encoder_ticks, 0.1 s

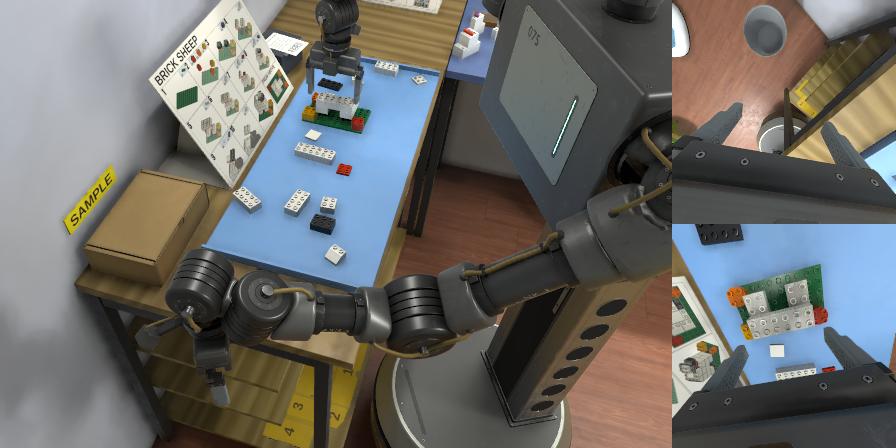R joints 94 83 -117 116 -68 -10 59, 330 -526 107, 1 0 -100, -88 48 -1, 106. L joints 42 -9 1 69 -18 -113 22, 637 162 113, 0 0 -100, 0 -100 0, 110. Torso joints 804. Base. Camera 562 614 927, -14 -65 -75, -98 18 3
3116,2997,713,3368,1271,1935,2720,106,2530,1950,2056,2834,1842,765,2300,110,804,0,0,2048

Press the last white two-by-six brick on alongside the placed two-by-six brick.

3085,2908,718,3382,1286,1919,2830,106,2530,1950,2056,2832,1842,767,2300,110,804,0,0,2048
